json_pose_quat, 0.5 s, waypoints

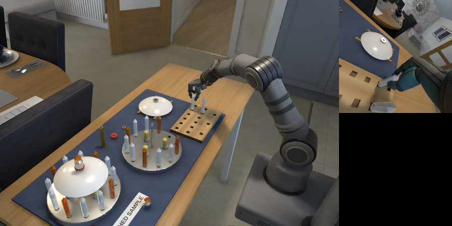R 529 -247 918, 0 0 -100, 95 -31 0, 6, tips 13 27 105, 13 53 106, 5 37 62. Base. Camera 143 774 1607, 36 -72 -59, -88 -47 4
{"arm": {"position": [0.529, -0.247, 0.918], "rotation": [0.001, 0.808, 0.589, 0.000], "gripper": 0.006, "thumb": [0.013, 0.027, 0.105], "index": [0.013, 0.053, 0.106], "middle": [0.005, 0.037, 0.062]}, "base": [0.000, 0.000, 0.000]}

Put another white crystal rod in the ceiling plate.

{"arm": {"position": [0.517, -0.181, 0.957], "rotation": [0.002, 0.790, 0.613, 0.000], "gripper": 0.000, "thumb": [0.013, 0.034, 0.103], "index": [0.014, 0.046, 0.103], "middle": [0.005, 0.037, 0.058]}}
